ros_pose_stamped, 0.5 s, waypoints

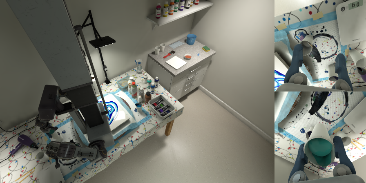R 381 -121 292, 0 1 -100, 29 96 1, 56. L 329 101 233, 0 0 -100, 97 -26 0, 72. Base. Camera -115 663 1452, -20 -61 -76, -94 35 -3
right_pose: {position: {x: 0.3809, y: -0.1210, z: 0.2922}, orientation: {x: 0.149, y: 0.989, z: 0.003, w: 0.001}}
right_gripper: {position: 0.0557}
left_pose: {position: {x: 0.3291, y: 0.1008, z: 0.2335}, orientation: {x: -0.793, y: -0.609, z: -0.001, w: 0.001}}
left_gripper: {position: 0.0720}
base: {forward: 0.0000, left: 0.0000, turn_left: 0.000}

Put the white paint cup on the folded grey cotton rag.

right_pose: {position: {x: 0.3883, y: -0.1962, z: 0.3504}, orientation: {x: 0.112, y: 0.994, z: 0.000, w: 0.000}}
right_gripper: {position: 0.0515}
left_pose: {position: {x: 0.3022, y: 0.0768, z: 0.2094}, orientation: {x: -0.793, y: -0.609, z: -0.001, w: 0.001}}
base: {forward: -0.0003, left: 0.0000, turn_left: 0.000}
